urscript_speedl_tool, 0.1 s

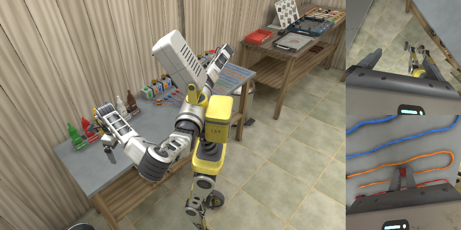R 98 1078 1467, 1 100 0, 66 -1 -75, 14. L -292 734 646, 0 100 0, 29 0 96, 110. Base. Camera 1095, -6 65 76, 100 9 0

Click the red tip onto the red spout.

speedl(in_tool([0.000, 0.001, -0.040, 0.00, 0.00, 0.00]), a=5) # right
rq_move(255) # right
speedl(in_tool([0.000, 0.000, 0.000, 0.00, 0.00, 0.00]), a=5) # left
rq_move(0) # left
set_base([0.000, 0.000, 0.00])
